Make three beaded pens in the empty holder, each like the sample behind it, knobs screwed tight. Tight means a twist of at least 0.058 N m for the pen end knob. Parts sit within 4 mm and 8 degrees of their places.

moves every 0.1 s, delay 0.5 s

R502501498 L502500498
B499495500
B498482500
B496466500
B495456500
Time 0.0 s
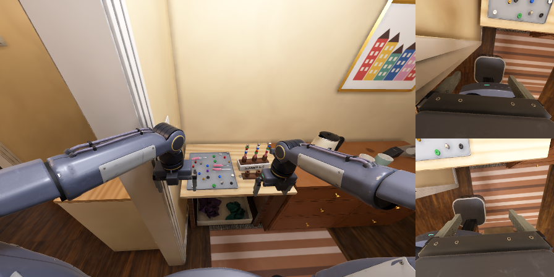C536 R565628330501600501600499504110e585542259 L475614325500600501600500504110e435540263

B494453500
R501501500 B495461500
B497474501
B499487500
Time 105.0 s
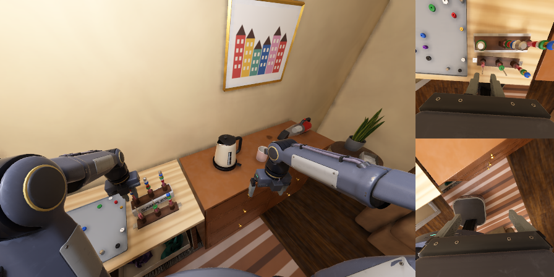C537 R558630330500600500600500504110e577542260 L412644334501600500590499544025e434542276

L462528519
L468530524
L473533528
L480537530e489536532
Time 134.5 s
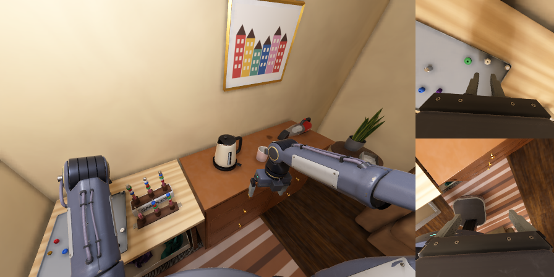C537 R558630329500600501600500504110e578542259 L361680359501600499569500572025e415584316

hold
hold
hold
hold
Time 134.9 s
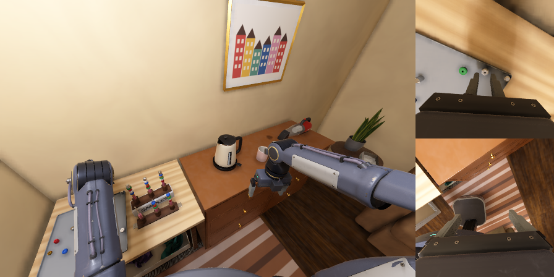C537 R558630329500600501600500504110e578542259 L360684361500600500569500572025e413588318

hold
L501500499
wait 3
L500508500500499500500
L500516499500498500500
L500519499
L501516499500499500500
L501509499
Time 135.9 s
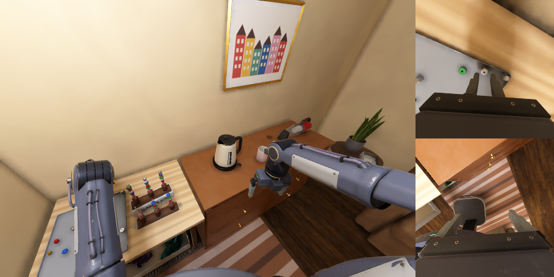C537 R558630329500600500600499504110e578542259 L361683361500600500569500572025e414587318

hold
hold
L500500500500500500475
hold
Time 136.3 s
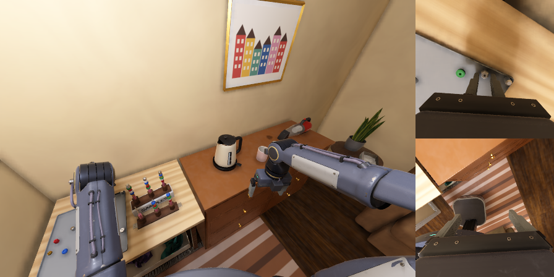C537 R558630329500600500600499504110e578542259 L360690361500600500568500574025e413592319

hold
hold
L501500499
hold
L501497499
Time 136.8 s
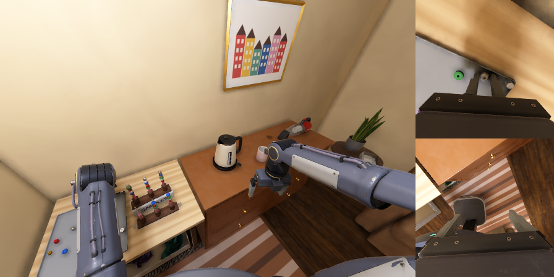C537 R558630329500600500600499504110e578542259 L361691361500600500567500574025e412592320

L500483499
L501468498
L506457491500502500500
L511454482500503500500
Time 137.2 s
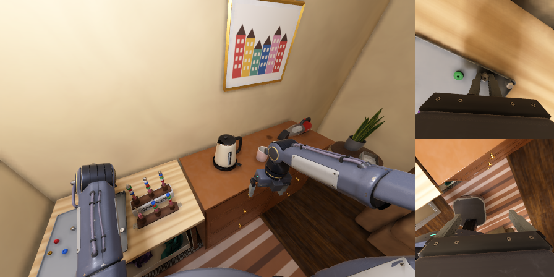C537 R558630329500600500600499504110e578542259 L361691361500600500567500574017e412592319

L518456474500504500500e520454479
L525462470499505500500
L531467469499506500500
L535470469499506500500
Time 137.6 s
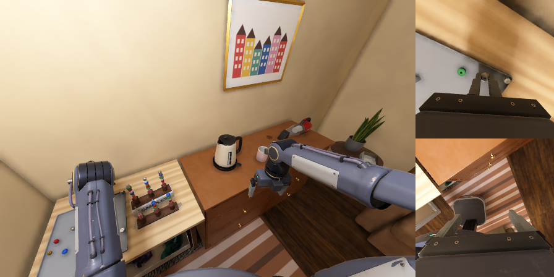C537 R558630329501600500600499504110e578542259 L361681360500600500568500574017e415583316

L540473471499507499500
L544477475499507499500
L547480479500507500500
L550482484500507500500e523476463
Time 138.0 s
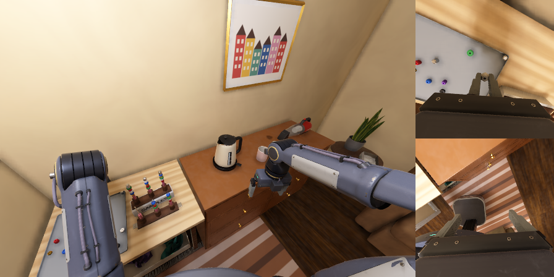C537 R558630329501600500600499504110e578542259 L369663350500600500572500569017e424564305

L551485489499506500500e522482468
L552488494499506500500e519486472
L554492498499506500500e518489478
L555497502499506499500e518493486
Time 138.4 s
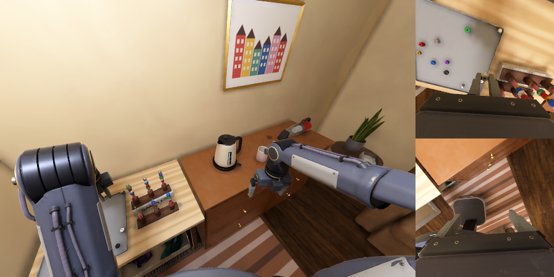C537 R558630329501600500600499504110e578542259 L387651338500600500579500561017e433548289

L554505508500506499500
L548513511500505500500
L534520509500503500500
L520523506501502499500
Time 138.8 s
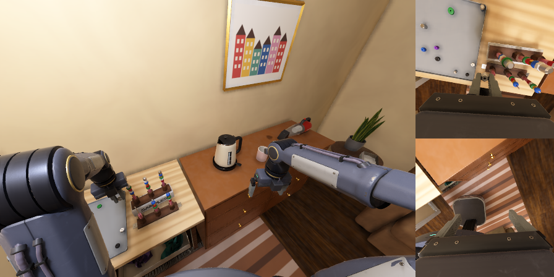C537 R558629330500600500600499504110e577542260 L409645334500600500585500553017e442542277

L508515502501501499500
L502506500
hold
hold
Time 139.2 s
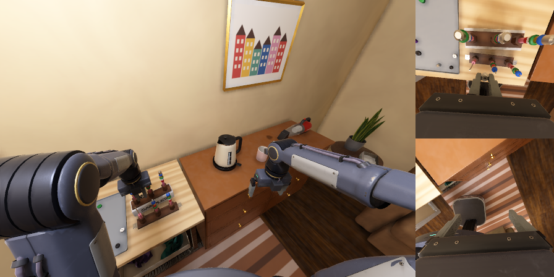C537 R558630330500600500600500504110e577542260 L431648338499600499589501546017e451543280

hold
hold
L499501499
hold
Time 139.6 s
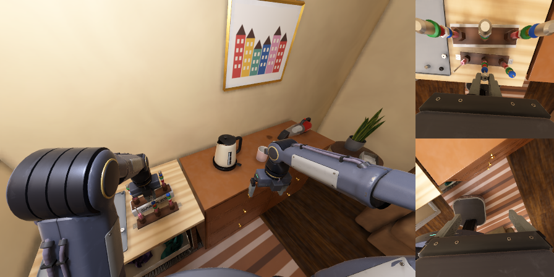C537 R558630329500600500600500504110e577542259 L435653339500600500589500545017e451544282

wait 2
L500502499
L500504499500501500500
L500505499
L500505499
L500505499
L499506499
L499505499
hold
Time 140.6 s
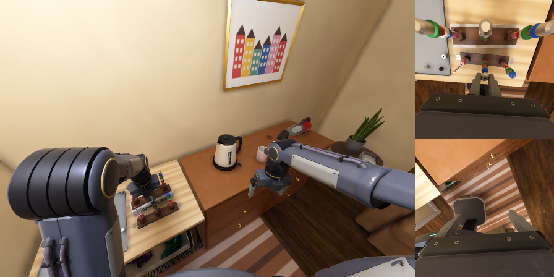C537 R558630329500600500600500504110e577542259 L435654339500600500590500545017e451544283

hold
hold
L500507499
L500512499500499500510
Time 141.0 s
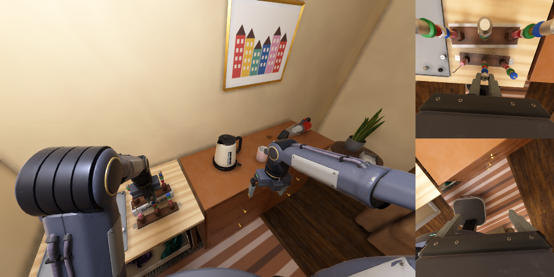C537 R558630329500600500600500504110e577542259 L435656339500600500590500544017e452545284

L500510499500499500508
hold
hold
L499498499
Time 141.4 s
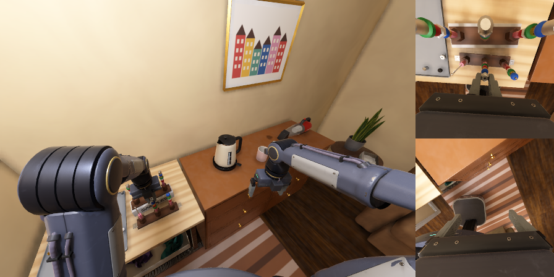C537 R558630329500600501600500504110e577542259 L435657339500600500590500544017e452545285

L499485499
L498471498500498500500
L487467495500494500500e495489474
L474472491500490500500
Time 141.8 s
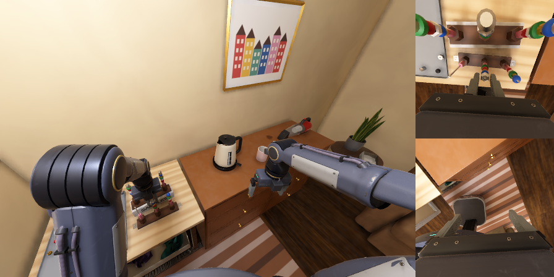C537 R558630329500600500600500504110e577542259 L435659338500600500589500545025e452546286

L462489486500487500500
L454504483500485500500
L452513482500484500500
L452514482500483500500
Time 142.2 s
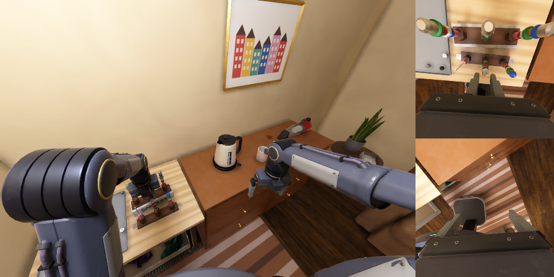C537 R558630329500600500600500504110e577542259 L432648338500600500587500549025e450542279

L452514482500482501500
L454514483500482501500
L456513482500482500500e487507514
L457512483500483500500e486508514
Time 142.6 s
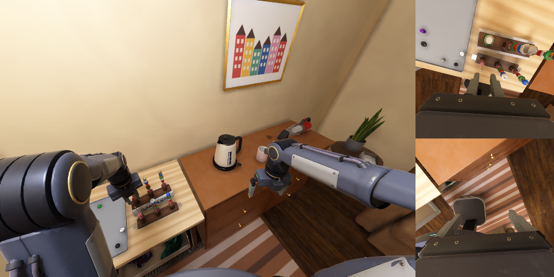C537 R558630330500600500600500504110e577542259 L414647331500600500575500567025e443542277

L456512483500483501500
L457512483500482501500
L456511483500482501500
L457511483500482500500
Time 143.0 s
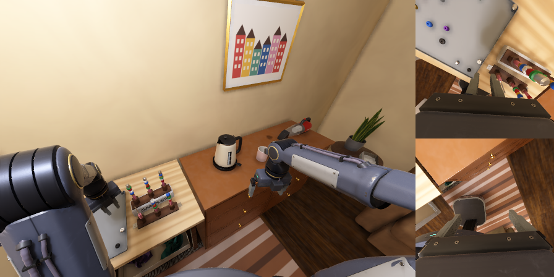C537 R558630329500600501600500504110e578542259 L394653324501600500553500585025e436545283

L456512482500482500500
L456512482501483501500
L454513481500482501500
L455514481500483500500
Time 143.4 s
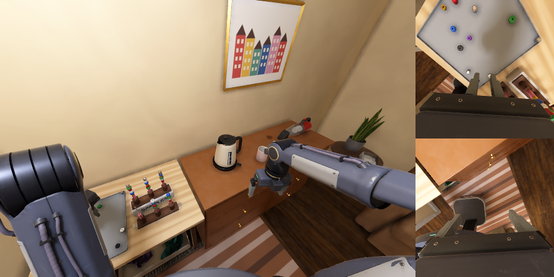C537 R558630329500600501600500504110e578542259 L374658317500600500529500596025e427550290

L454518481500483500500e469528510
L456521482501484501500e469530509
L460526483501486501500
L466531485500487501500
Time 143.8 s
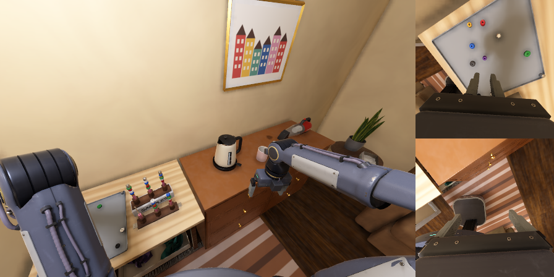C537 R558630329500600501600500504110e578542259 L355663310500600500502500600025e416559296

L478531490500490501500
L490526496500494501500
L497515499500497500500
L500505499
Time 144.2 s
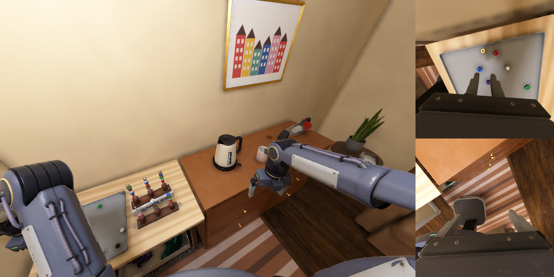C537 R558630329500600501600500504110e578542259 L335673302500600500478500598025e401573300

hold
L501500499501500501500
L501500500
hold
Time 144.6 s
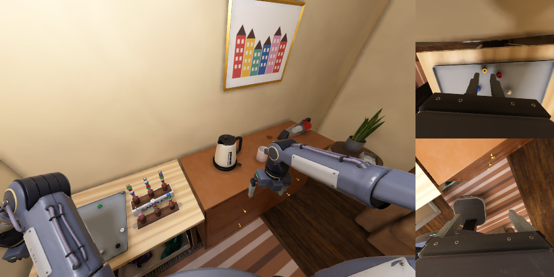C537 R558630329500600500600499504110e578542259 L329683300501600499467501594025e394583301

hold
hold
L501500499
L502500499
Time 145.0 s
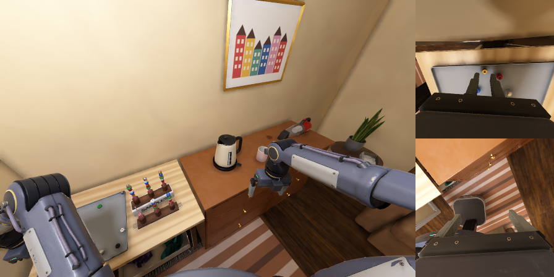C537 R558630329501600500600499504110e578542259 L329684300500600500467500594025e394583301

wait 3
L500508499
L500516499
L500518499
L500516499
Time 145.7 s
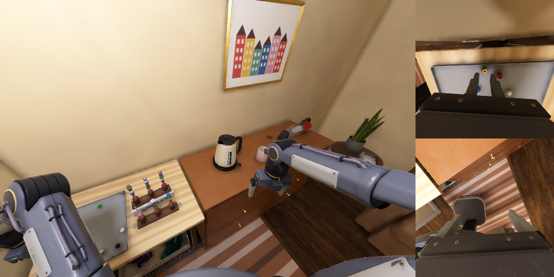C537 R558630329501600500600499504110e578542259 L329683300500600500467500594025e394582301

L501509500
L501503499
hold
L501500499500500500475
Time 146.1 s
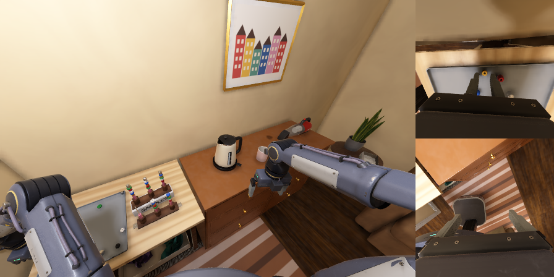C537 R558630329501600500600499504110e578542259 L329689300500600500467500594025e392586301

hold
hold
hold
hold
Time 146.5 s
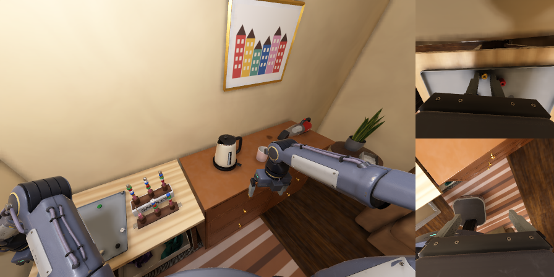C537 R558630329501600500600499504110e578542259 L329691300500600500467500594025e392587301

hold
L501492499
L501476499
L507463503500504500500
L517460510500509500500e525468499
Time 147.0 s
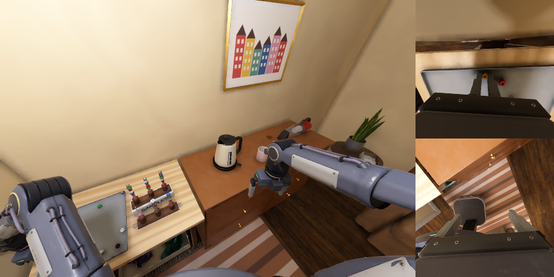C537 R558630329501600500600499504110e578542259 L329691300500600500467500594013e392587301

L528462517500512500500
L537470521500514500500
L542477522499516500500
L545480522499518499500
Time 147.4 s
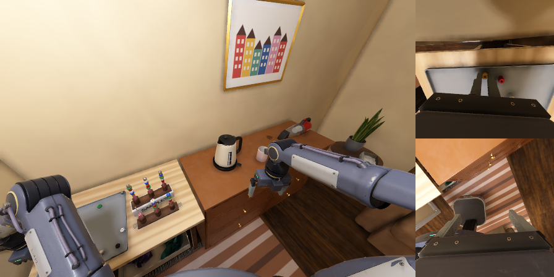C537 R558630329501600500600499504110e578542259 L329684300500600500468500595012e395581300

L545483521500519499500
L544485520500519500500
L544486519500518500500
L543486518500518500500e529480487
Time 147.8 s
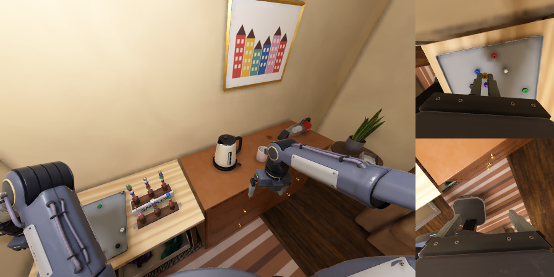C537 R558630329501600500600499504110e578542259 L342669308499600500487500599012e409566299

L543486516500519499500e527482486
L543486515500519499500
L544486514500518500500
L547486513500518500500
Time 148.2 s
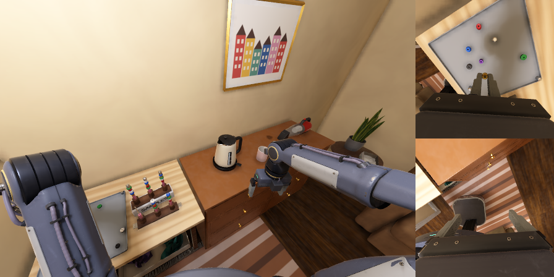C537 R558630329501600500600499504110e578542259 L362661317499600500515500599012e422555294

L549486512500518499500
L549487511500518499500
L550490509499517500500
L552494506499516500500e519492483
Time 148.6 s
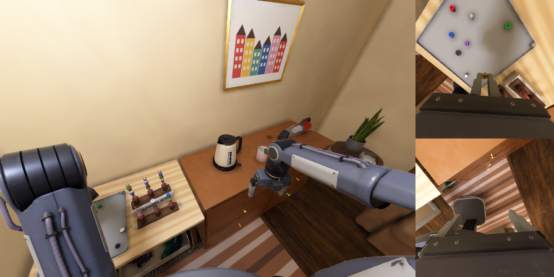C537 R558630329501600500600499504110e578542259 L381655324500600500542500591012e433548288

L544504502500513499500e515495490
L528517500500509499500
L512519499500505500500
L503510499
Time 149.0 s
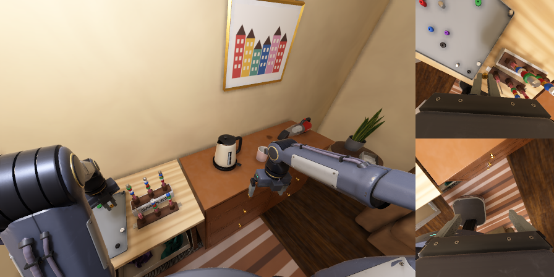C537 R558630329501600500600499504110e578542260 L402648329500600500565500576012e440543279

hold
hold
hold
hold
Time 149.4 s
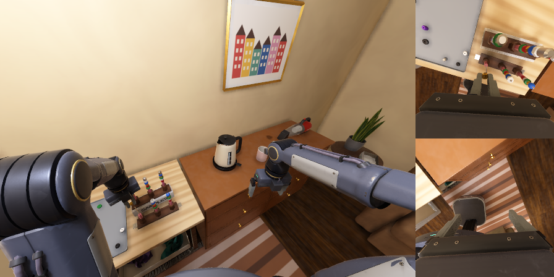C537 R558630330500600500600500504110e577542260 L418652330500600499577501563012e445543279

hold
hold
hold
hold
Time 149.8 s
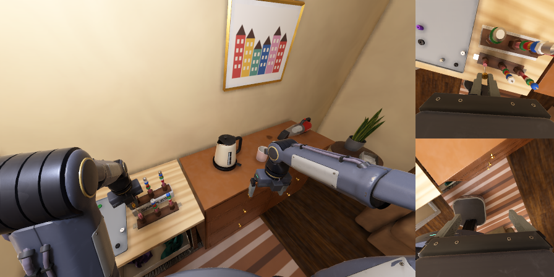C537 R558630329500600500600500504110e577542259 L418653330499600500578501563012e445543279

L499502500
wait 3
L500502498501501499500
L501503498
L501505498
L501505499
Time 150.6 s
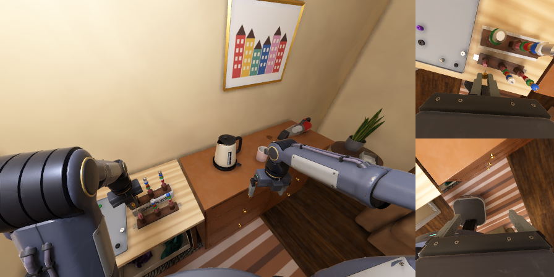C537 R558630329500600500600500504110e577542259 L418653330499600500578501563012e445543280

L500505499
L500505499
L500504499
hold
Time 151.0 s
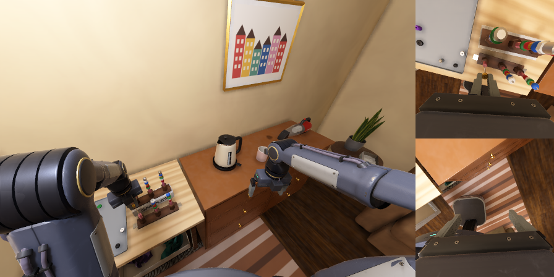C537 R558630329500600500600500504110e577542260 L418654330500600500578500562012e444543280

hold
hold
L499512499
L499523499
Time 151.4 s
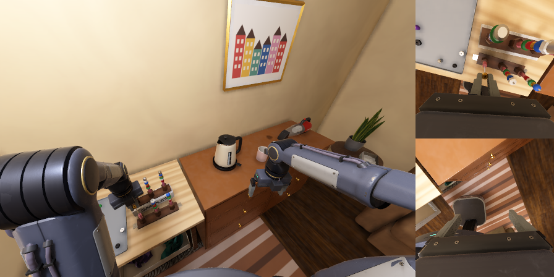C537 R558630329500600500600500504110e577542259 L418656330500600500578500562012e444543281

L500528500
L500527500
L500525499
L500521499500500500510
L500512499500499500509
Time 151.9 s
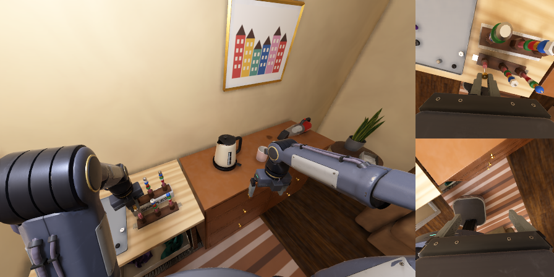C537 R558630329500600501600500504110e577542260 L418660330500600500578500562012e444545285

hold
L500501499
L499499499
L499486499
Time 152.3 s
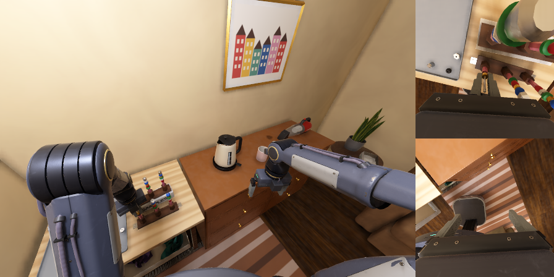C537 R558630329500600501600500504110e577542259 L418671330500600500578500562012e443550293

L500470499500501500507
L501459499
L498454499e505483462
L487457496
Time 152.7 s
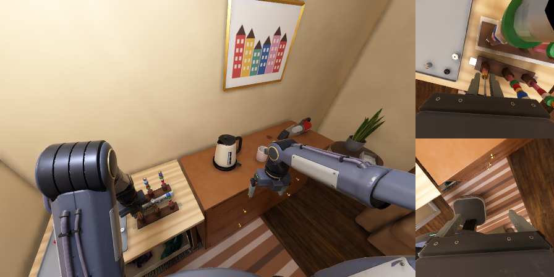C537 R558630329500600500600500504110e577542259 L418672330500600500578500563021e443550293

L474468491
L462488487
L455506485
L453516484500501501500
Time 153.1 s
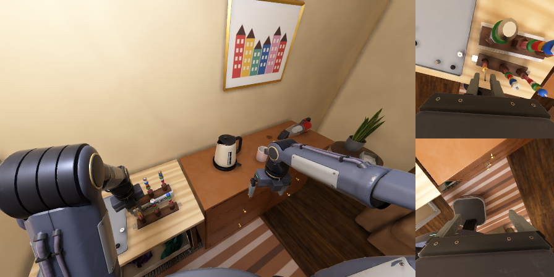C537 R558630329500600500600500504110e577542259 L418655330500600500578500562028e444543280

L455518484500502501500
L456519483500503500500
L456520482500504500500
L454521482501505501500
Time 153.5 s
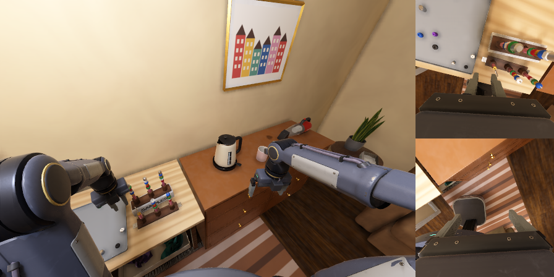C537 R558630330500600500600500504110e577542260 L403648325501600500578500562028e437542275

L456520482501505501500
L456521480500505500500
L458520480500505500500
L458521480500504501500e474518509
